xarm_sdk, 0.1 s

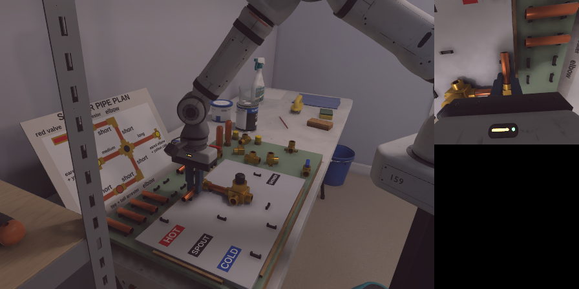R 510 -375 72, -1 0 -100, 51 -86 0, 14. Base. Camera 832 246 509, -49 -77 -40, -85 52 3
arm.set_servo_cartesian([509.6, -375.0, 71.5, 180.0, 0.4, 30.8])
arm.set_gripper_position(112)
base.move(0.0, 0.0, 0.0)

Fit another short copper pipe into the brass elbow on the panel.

arm.set_servo_cartesian([509.1, -375.6, 71.3, 179.9, 0.9, 30.8])
arm.set_gripper_position(220)
